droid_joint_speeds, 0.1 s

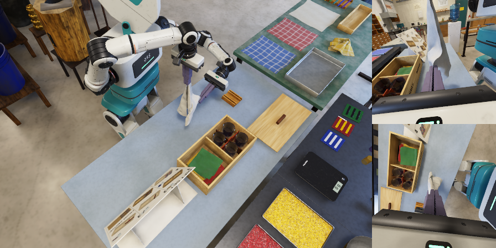R joints 153 10 -124 82 -26 87 147, 393 -30 398, 1 5 -100, -100 9 0, 1. L joints 44 48 -45 98 127 -70 -70, 424 61 187, -16 -93 -33, -99 17 0, 2. Torso joints 369. Base. Camera 757 -686 1211, -26 48 -84, 85 53 4

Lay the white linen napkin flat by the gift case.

[0.06, 0.21, -0.01, 0.28, -0.03, -0.20, 0.02, 1.00, 0.19, 0.10, -0.04, 0.15, -0.15, -0.04, 0.26, 1.00, 0.000, 0.000, 0.000, 0.00]
